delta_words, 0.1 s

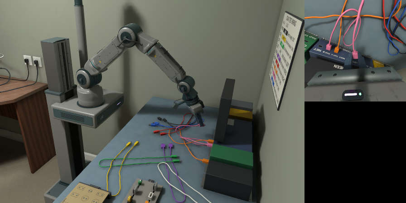R 264 610 1056, 40 91 -2, -19 11 98, 16. Base. Camera 710, 1 43 90, 100 -3 0

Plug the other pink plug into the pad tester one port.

R left 25 down 1 near 63 tipaway 1 cw 13 close 16 B500500500
